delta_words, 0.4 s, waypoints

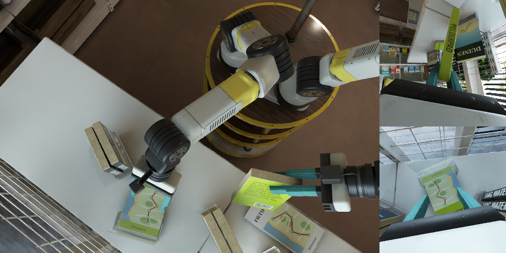R -116 862 10, -25 87 -43, -89 -3 45, 78. L 189 707 41, -87 50 1, -18 -31 -93, 21. Camera 939, -1 97 24, 100 1 0

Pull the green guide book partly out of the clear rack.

R left 9 down 6 near 12 tipnear 1 cw 3 tipright 2 L up 1 away 1 tipaway 0 close 21
